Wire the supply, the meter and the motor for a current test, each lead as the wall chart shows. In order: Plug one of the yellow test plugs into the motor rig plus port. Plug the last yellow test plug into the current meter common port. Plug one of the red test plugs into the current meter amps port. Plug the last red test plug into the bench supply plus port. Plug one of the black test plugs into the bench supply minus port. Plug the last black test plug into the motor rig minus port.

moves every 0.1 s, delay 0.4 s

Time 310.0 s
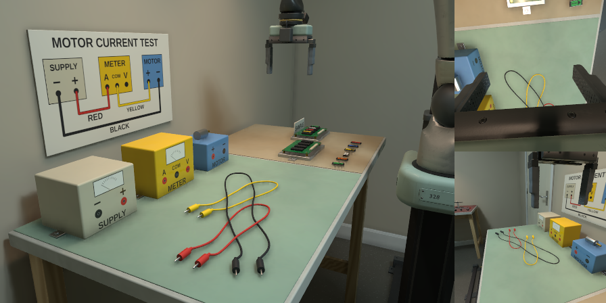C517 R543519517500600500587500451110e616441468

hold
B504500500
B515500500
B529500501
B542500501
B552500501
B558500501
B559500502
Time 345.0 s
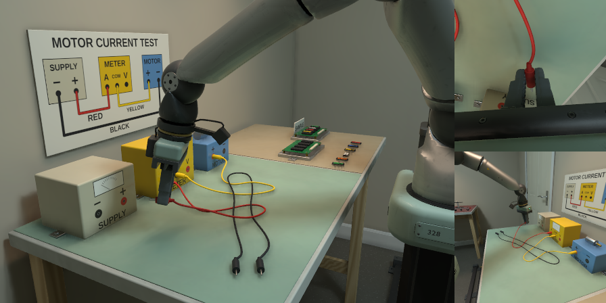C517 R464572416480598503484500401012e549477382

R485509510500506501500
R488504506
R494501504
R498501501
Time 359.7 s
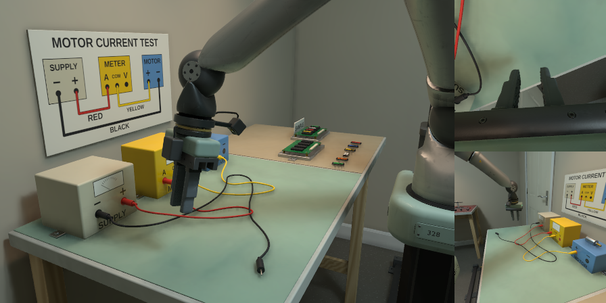C517 R482567394485598486568500427026e566458390

R531509487500472500500e508494503
R528511489500476500500
R523514492500482499500
R518514493500488499500
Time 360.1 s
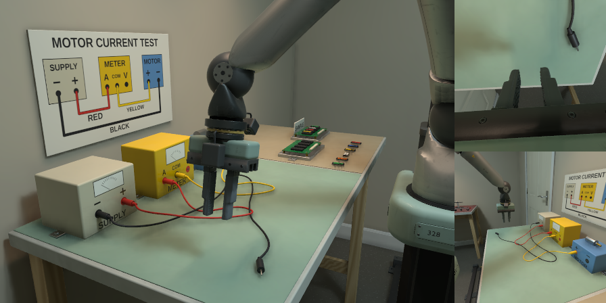C517 R497569388493598480594500465026e572453395

R512512495500494500500
R507508497500498500500
hold
hold
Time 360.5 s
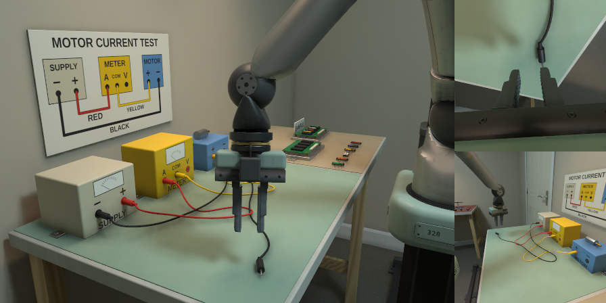C517 R509574383500598479600500498026e573452396

R500500500
hold
R500503500
R499509501
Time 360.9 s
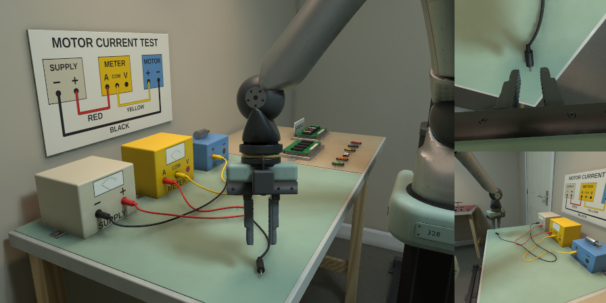C517 R512577382500598479600500501026e572452396

R499514501
R500516501
R500516500
R500515500
R500512500
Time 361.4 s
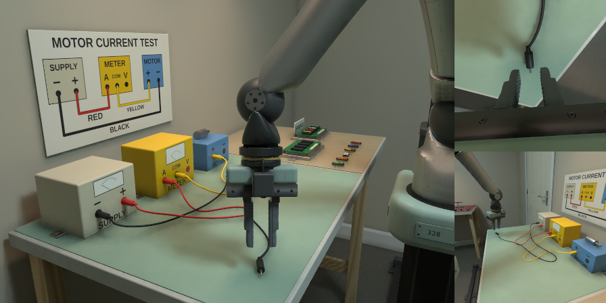C517 R512580383500598479600500501026e570454395

R500508500
R500505500
hold
hold
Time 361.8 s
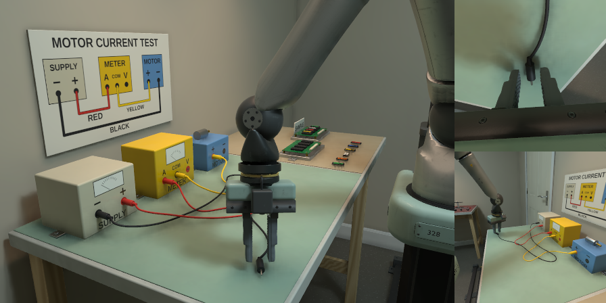C517 R512586382501598479600500501026e565457394

R500500500500500500474
hold
hold
hold
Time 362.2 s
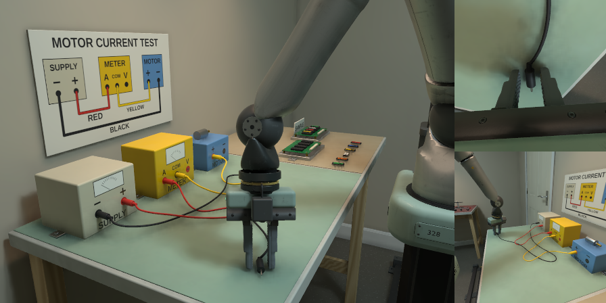C517 R512588383500598479600500501026e564457394

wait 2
R500492501500501500500
R500482504500503500500
R501471510500508500500
R500465519500514500500
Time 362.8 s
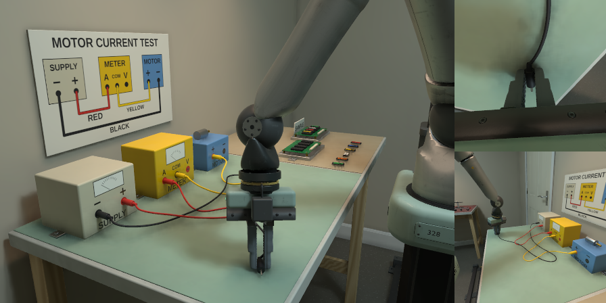C517 R512588383500598479600500501012e564457394

R501469535500519500500
R501480550500523500500e517488517
R502491558500525500500
R503497559500525500500
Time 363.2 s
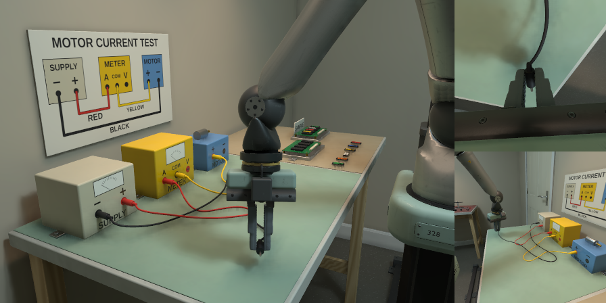C517 R512577387498598479599500488012e573451398

R502500561500525499500
R502501561501525499500
R502501561501525500500
R503500561501525500500
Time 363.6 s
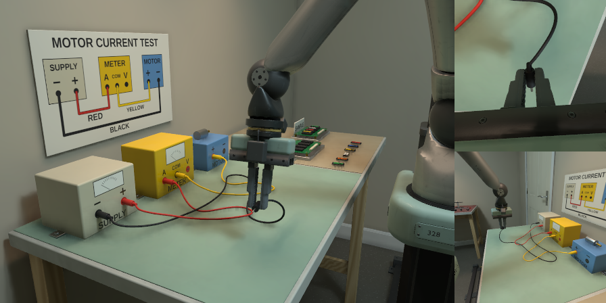C517 R512571411490598481588500453012e578447406

R503500561500525500500e487505510
R502500561500525500500
R502500561501525500500
R503500561501525500500
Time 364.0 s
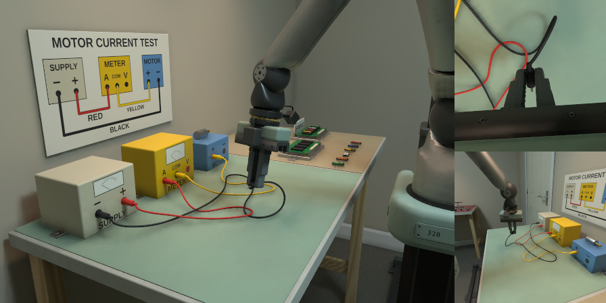C517 R513571438484598486564500423012e574448413

R503500561501525500500
R503500561500525500500
R503500561500525500500e474516517
R504500561500526500500e473519518
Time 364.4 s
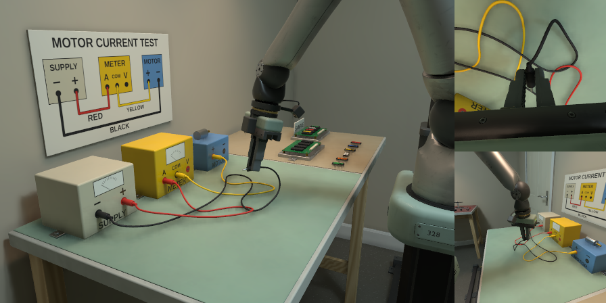C517 R514571465480598493531500405012e566451418

R503501560501525500500e474521521
R501502560501524500500e475523523
R494508553501523501500e473528523
R487514544501520501500
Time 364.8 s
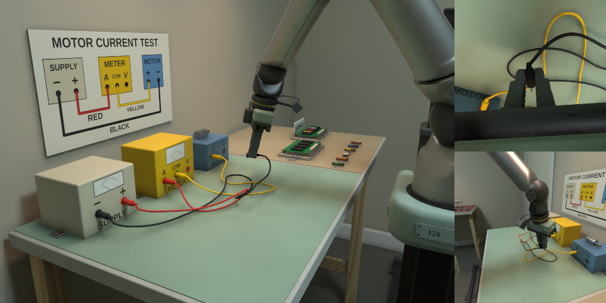C517 R515571492480598501492499400012e555458426

R481517530501514500500
R479516518500508500500
R482511510
R487506507500501501500
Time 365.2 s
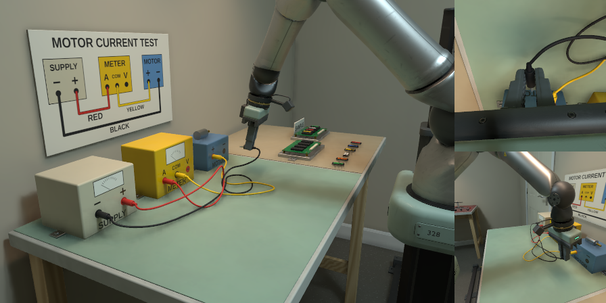C517 R512575516481598509458500409012e543470436

R493502503
hold
hold
hold
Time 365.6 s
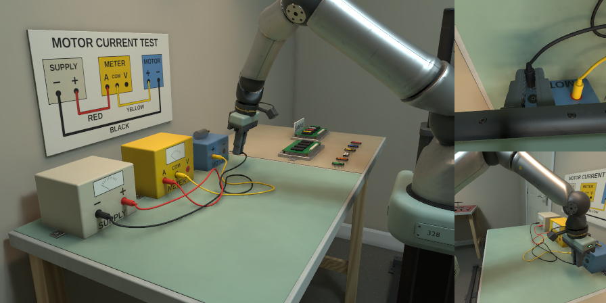C517 R504580522482598510451500413012e537478440

R497500501
R495500503
R495500504
R495500503
R495500503
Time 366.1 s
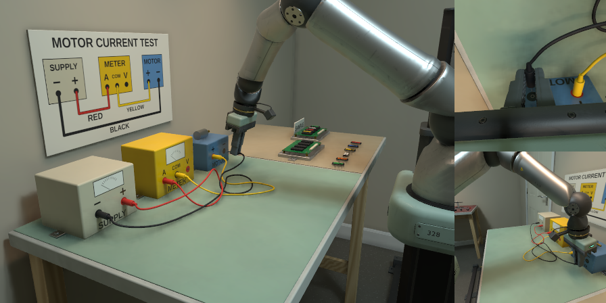C517 R503580522481598510451500413012e537479440

R494500503501500500500
R494500504501500501500
R492500505
R491500505
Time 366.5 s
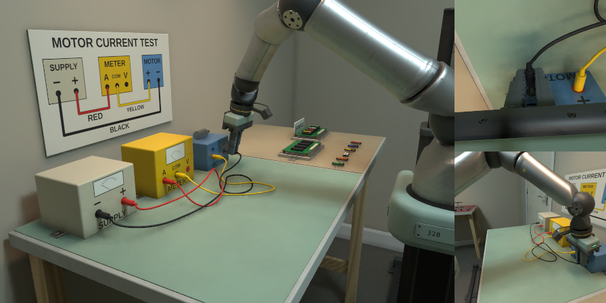C517 R501580523482598510451500413012e536480441

R490500506
R490500505
hold
hold
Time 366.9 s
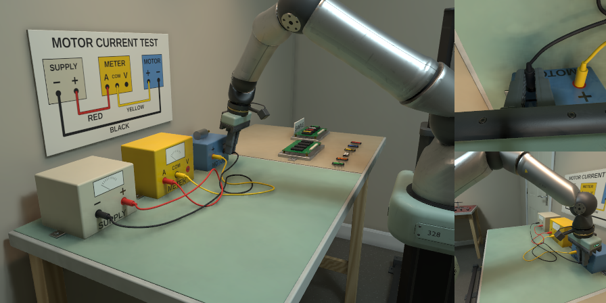C517 R499580524482598510452500413012e535482442

R497500502
R500500500501500501500
R501500500
hold
hold
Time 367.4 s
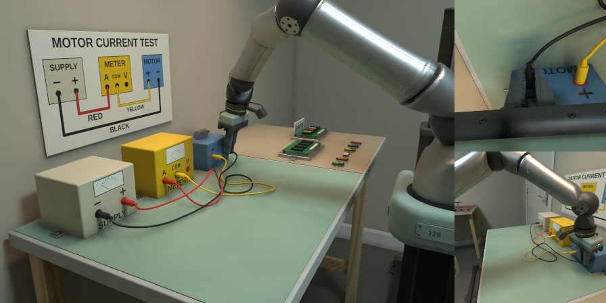C517 R499580525482598509451500413012e535482443

R501499500500500499514
hold
R500500499500500500500
hold
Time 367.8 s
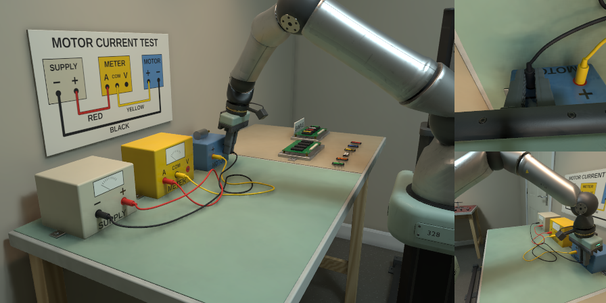C517 R499580525481598510452500413012e535482442

R501496499
R504489498e502495495
R509480495e506488490
R515470491e513479487
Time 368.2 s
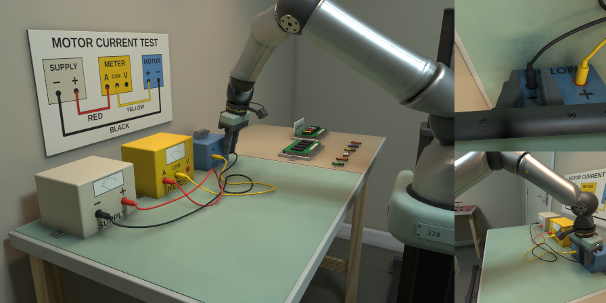C517 R499580525482598510451500413026e535482442

R523463487500500500540e520471483
R531462482500500500540e526467479
R536465480500500500540e529467478
R536470480500500500540
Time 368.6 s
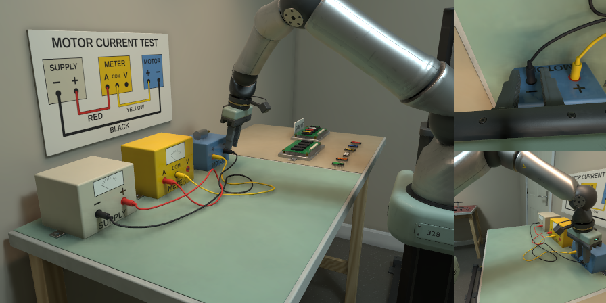C517 R503571522482598510452500413026e539476438

R532476482499500499533
R527481484
R520486488
R514490492
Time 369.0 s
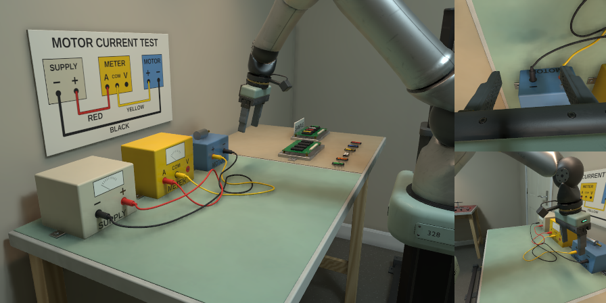C517 R517556514481598511452500413106e551461429

R508494496
hold
R501500500
hold
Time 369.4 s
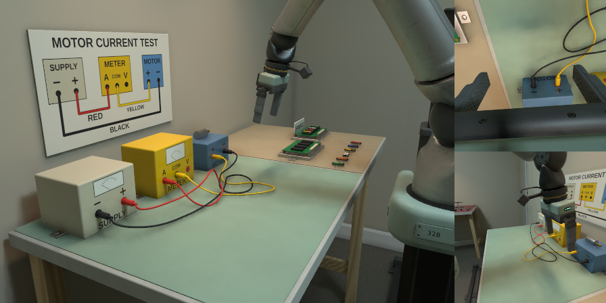C517 R527549509482598510452500413110e561454424

hold
hold
hold
hold
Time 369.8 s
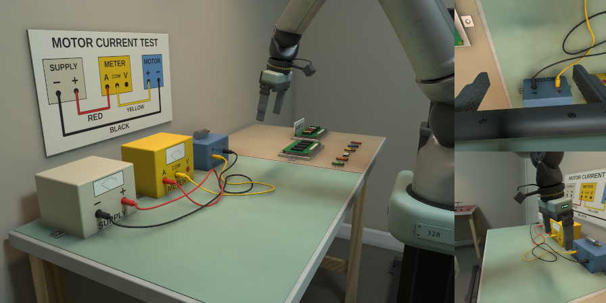C517 R528549509482598510452500413110e562454424

hold
hold
hold
hold
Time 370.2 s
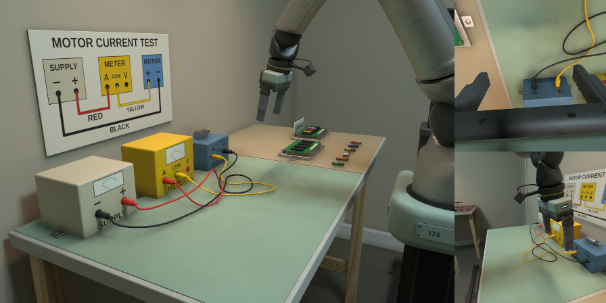C517 R528549509482598510452500413110e562454424

hold
hold
hold
hold
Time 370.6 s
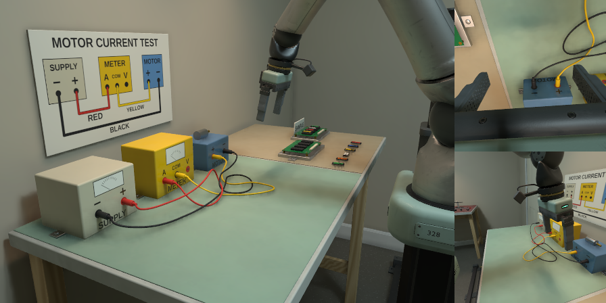C517 R528549509482598510452500413110e562454424

done
